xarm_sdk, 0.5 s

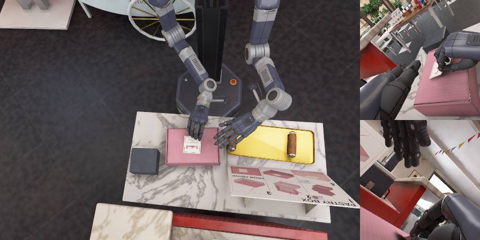R 565 -14 95, 80 -13 -58, 57 -10 81, 0, tips 15 42 124, 21 53 126, 5 53 124, -12 48 121, -27 50 110. L 547 137 151, 12 -16 -98, -57 80 -20, 30, tips 56 -104 74, 27 -144 97, 5 -153 102, -18 -145 98, -40 -123 85. Base. Camera 866 39 1195, -32 -12 -94, -10 99 -10
right.set_servo_cartesian([565.4, -14.0, 94.9, 125.6, 0.0, 80.6])
right.set_gripper_position(0)
right.move_thumb(15.1, 41.8, 124.2)
right.move_index(21.5, 52.6, 125.6)
right.move_middle(4.6, 53.3, 123.9)
right.move_ring(-12.5, 48.0, 121.4)
right.move_little(-27.2, 50.1, 109.6)
left.set_servo_cartesian([546.8, 137.3, 151.2, -168.6, 0.3, -144.5])
left.set_gripper_position(261)
left.move_thumb(55.8, -104.0, 74.2)
left.move_index(26.7, -143.8, 96.6)
left.move_middle(4.6, -153.2, 101.9)
left.move_ring(-18.1, -144.7, 97.8)
left.move_little(-40.0, -122.8, 85.3)
base.move(0.0, 0.0, 0.0)

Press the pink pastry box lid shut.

right.set_servo_cartesian([564.2, -14.0, 95.5, 125.7, 0.0, 80.6])
right.move_thumb(17.9, 51.8, 120.2)
right.move_index(20.9, 46.0, 122.5)
right.move_middle(4.7, 49.5, 121.9)
right.move_ring(-12.5, 48.2, 121.3)
right.move_little(-27.1, 50.1, 109.6)
left.set_servo_cartesian([546.7, 137.5, 151.3, -168.6, 0.3, -144.5])
left.set_gripper_position(260)
left.move_thumb(55.8, -104.3, 74.3)
left.move_index(27.4, -144.5, 96.0)
left.move_middle(3.9, -153.7, 101.4)
base.move(-0.2, 0.0, 0.0)
